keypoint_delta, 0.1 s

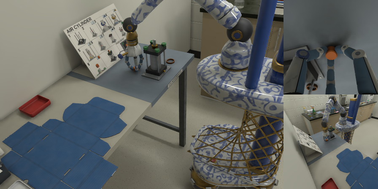R -105 741 1191, 1 100 -1, -21 1 98, 21, tips 0 -17 146, 17 10 146, -17 10 146. Base. Camera 1580, -6 61 79, 100 10 0

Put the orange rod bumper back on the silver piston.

R500484500497500514503499486t500515493i481489489m519489489 B500500500
